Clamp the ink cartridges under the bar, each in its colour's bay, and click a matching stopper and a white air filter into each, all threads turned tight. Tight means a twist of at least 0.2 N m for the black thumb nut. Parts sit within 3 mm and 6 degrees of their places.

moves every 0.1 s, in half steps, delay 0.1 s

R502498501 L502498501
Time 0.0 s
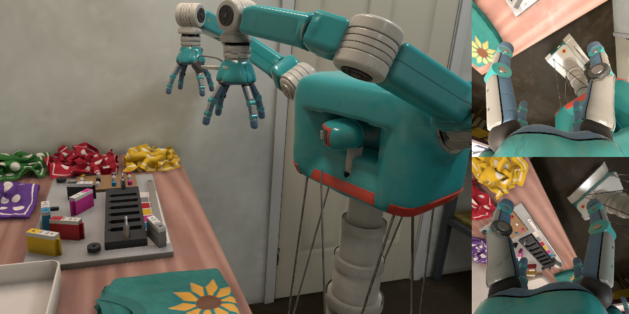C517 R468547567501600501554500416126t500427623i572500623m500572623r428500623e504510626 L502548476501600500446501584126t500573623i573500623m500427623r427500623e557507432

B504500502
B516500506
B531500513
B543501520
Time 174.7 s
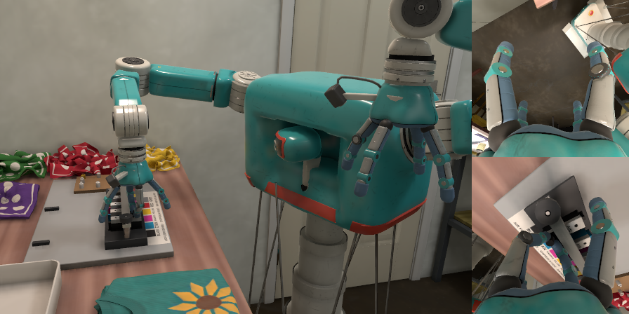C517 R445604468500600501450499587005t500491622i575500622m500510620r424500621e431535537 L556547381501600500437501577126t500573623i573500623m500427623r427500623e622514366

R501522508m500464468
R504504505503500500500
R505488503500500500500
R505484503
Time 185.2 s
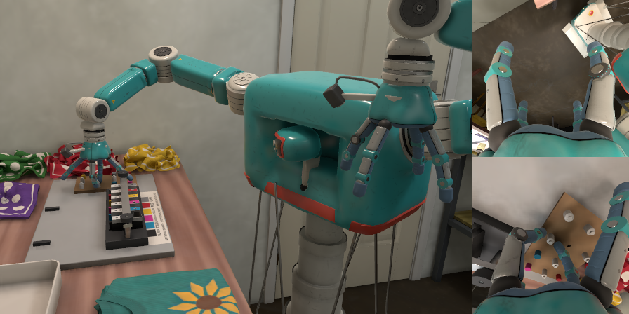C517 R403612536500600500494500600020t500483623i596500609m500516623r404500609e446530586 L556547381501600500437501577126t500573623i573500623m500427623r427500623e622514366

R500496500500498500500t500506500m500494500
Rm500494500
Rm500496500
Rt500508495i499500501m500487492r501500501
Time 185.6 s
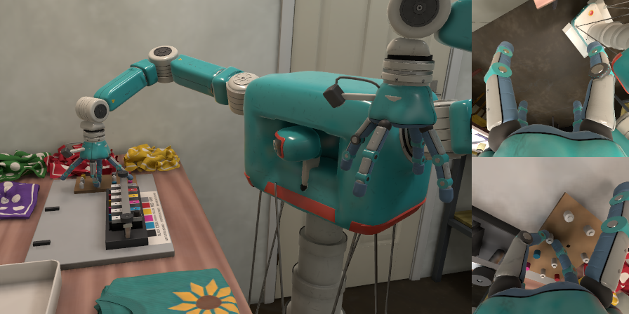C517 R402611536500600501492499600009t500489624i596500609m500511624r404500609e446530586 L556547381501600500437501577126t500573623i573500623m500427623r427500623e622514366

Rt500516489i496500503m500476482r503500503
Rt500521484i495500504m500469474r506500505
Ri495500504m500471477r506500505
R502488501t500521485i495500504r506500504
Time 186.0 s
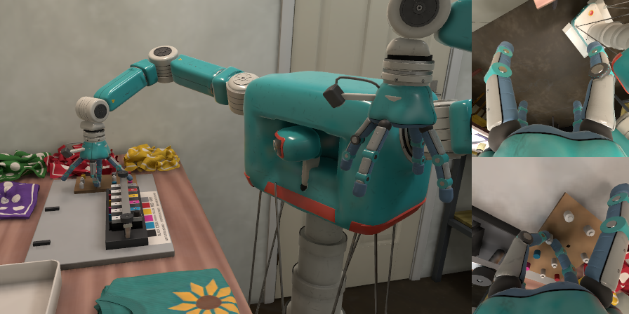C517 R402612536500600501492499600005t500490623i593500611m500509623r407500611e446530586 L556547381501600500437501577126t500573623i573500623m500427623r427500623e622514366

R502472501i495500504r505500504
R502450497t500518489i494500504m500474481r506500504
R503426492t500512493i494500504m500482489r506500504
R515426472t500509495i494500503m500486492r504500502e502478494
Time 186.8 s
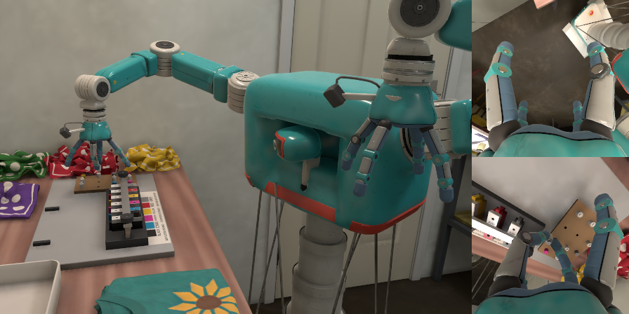C517 R408595523500600500492500600006t500490623i580500619m500509623r418500619e445526583 L556547381501600500437501577126t500573623i573500623m500427623r427500623e622514366

R552496392
R550496395e466504424
R550498395i498500501r502500501
R550498395r504500502
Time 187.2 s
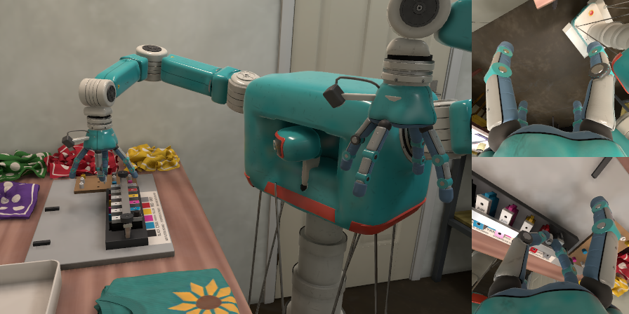C517 R418595500499600501492499600006t500490623i576500621m500509623r419500620e437528568 L556547381501600500437501577126t500573623i573500623m500427623r427500623e622514366

R551496394
R550498395
R549500400
R538508422
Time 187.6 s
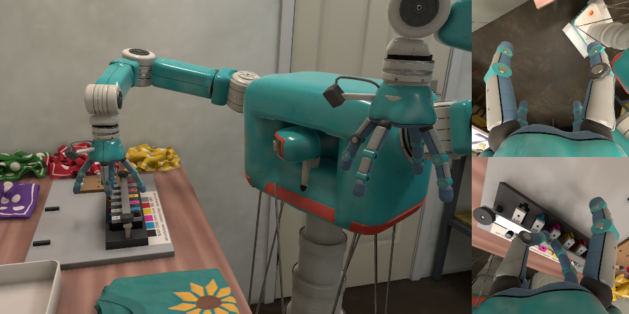C517 R429595477499600501492499600006t500490623i575500622m500509623r423500621e432530548 L556547381501600500437501577126t500573623i573500623m500427623r427500623e622514366

R524518453
R509520480
hold
R502500501
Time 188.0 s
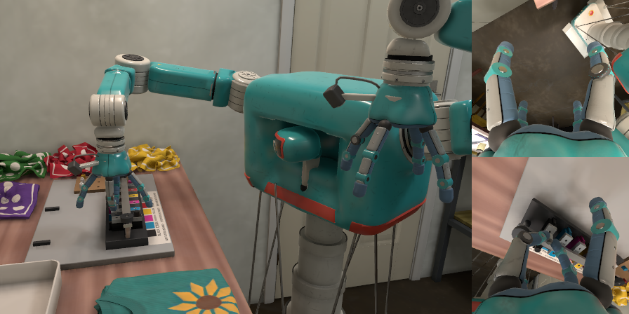C517 R434598465499600501492499600006t500490623i575500622m500509623r423500621e431533536 L556547381501600500437501577126t500573623i573500623m500427623r427500623e622514366

hold
hold
hold
R500502503498500499500
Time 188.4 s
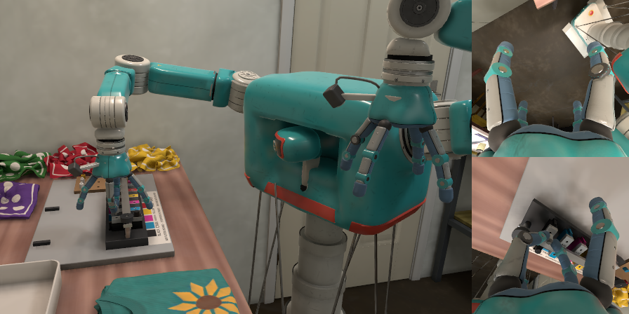C517 R434598465499600500492500600006t500490623i575500622m500509623r423500621e431533536 L556547381501600500437501577126t500573623i573500623m500427623r427500623e622514366

R501508506
R501512506500500497500
R500512503e500500500
R502506501
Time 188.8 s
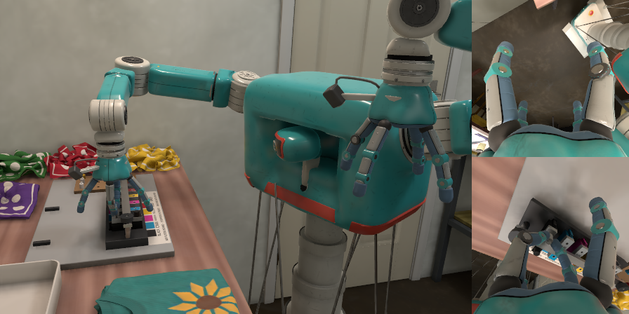C517 R434601466501600500492500600006t500490623i575500622m500509623r423500621e431534537 L556547381501600500437501577126t500573623i573500623m500427623r427500623e622514366

hold
hold
hold
R500504503t500514492i501500500m500480488r501500500
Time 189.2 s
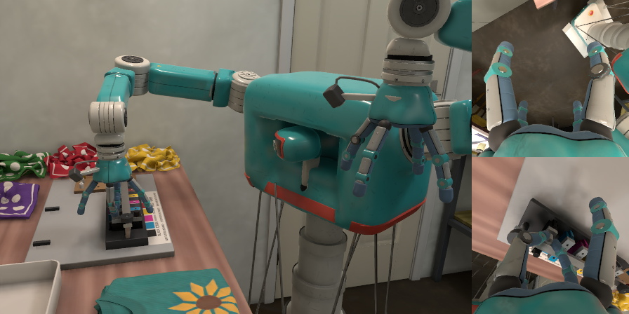C517 R434602466501600500492500600006t500490623i575500622m500509623r423500621e431533536 L556547381501600500437501577126t500573623i573500623m500427623r427500623e622514366

R500508503t500515491m500479487
R500508503r501500500
R500510503t500518488i499500500m500475482
R500512503t500521486m500472478
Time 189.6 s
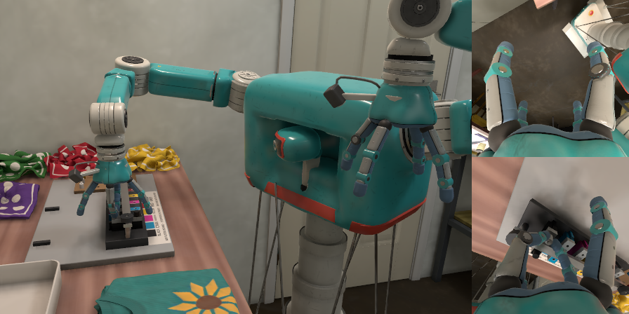C517 R434602466500600499492501600005t500490622i576500622m500509623r425500622e431534537 L556547381501600500437501577126t500573623i573500623m500427623r427500623e622514366

R500514503t500523483m500469474
R501520506503500500500t500525481m500466470
R501526506504500498500t500527478m500464466
R503530507t500528477m500464465
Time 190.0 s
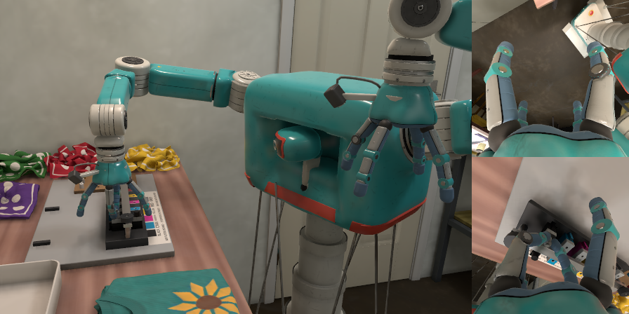C517 R433604466500600500492500600000t500494620i575500622m500504620r425500622e431534537 L556547381501600500437501577126t500573623i573500623m500427623r427500623e622514366

R508526506t500521482m500469468
hold
R508522506t500496505i521500487m500502505r479500487
R510502503
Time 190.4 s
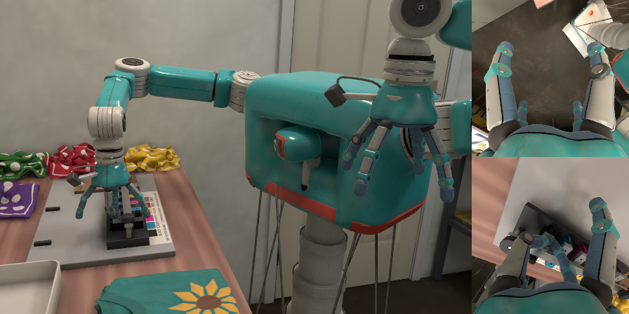C517 R433604466500600499492501600000t500496618i576500621m500503619r424500621e431535536 L556547381501600500437501577126t500573623i573500623m500427623r427500623e622514366

R512484501500500500500t500497504
R511484498t500502502m500503502
Rt500504498m500495497
Rt500515490i498500502m500476482r501500501
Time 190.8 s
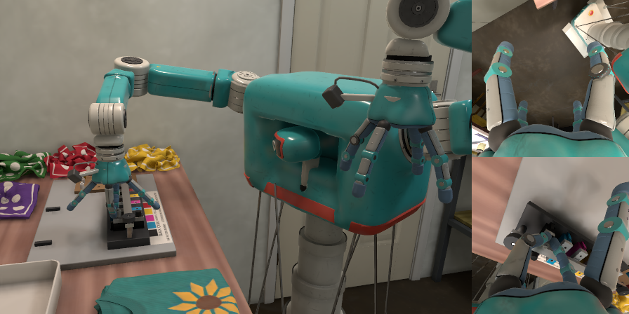C517 R434602466500600499492501600000t500493624i595500609m500506624r404500609e431534537 L555547381501600500437501577126t500573623i573500623m500427623r427500623e622514366

Rt500526479i495500504m500463466r504500503
Rt500528475m500462458r507500505
Ri495500504m500463459r505500504
Ri495500504r505500504
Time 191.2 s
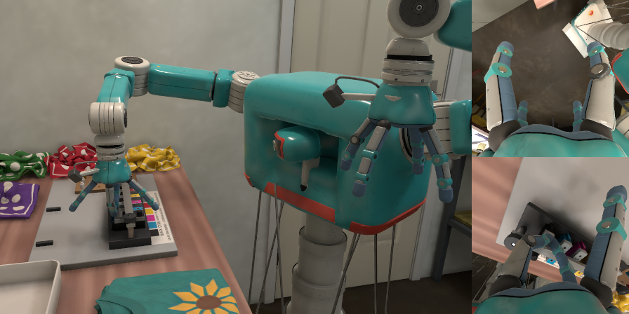C517 R434602466500600500492500600000t500496622i591500613m500503622r410500613e431534537 L556547381501600500437501577126t500573623i573500623m500427623r427500623e622514366

Rt500526476i495500503m500463460r505500503
Rt500519484i499500501m500472473r502500501
R503498500t500502496i505500496m500494493r495500496
Rt500488502i508500493m500512501r491500493
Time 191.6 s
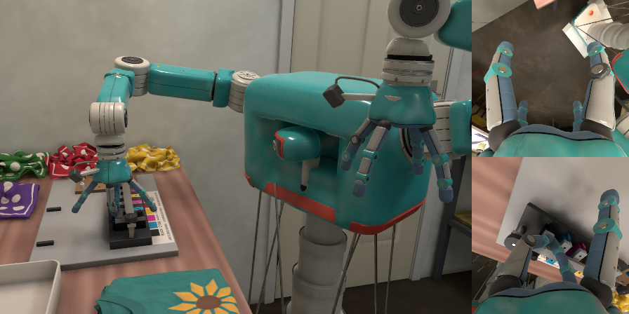C517 R434602466500600500492500600000t500496621i588500615m500503622r414500616e431534537 L556547381501600500437501577126t500573623i573500623m500427623r427500623e622514366

R502498501t500488502i504500496m500514502r492500494
Ri504500497r495500496
Ri503500498r497500498
hold
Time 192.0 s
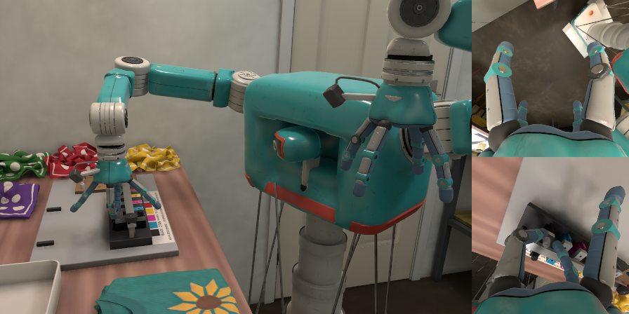C517 R434602466500600500492501600018t500484623i591500613m500515623r405500609e431534536 L556547381501600500437501577126t500573623i573500623m500427623r427500623e622514366

R502490501i503500497
R502482501i503500497
R502476501502500501500i503500497
R503478502
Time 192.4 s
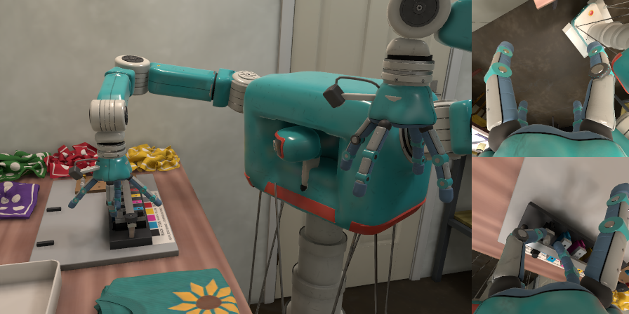C517 R434600466500600500492500600020t500483623i595500610m500517623r404500608e431533537 L556547381501600500437501577126t500573623i573500623m500427623r427500623e622514366

R504486501
hold
hold
hold
R509498501t500505500m500495500
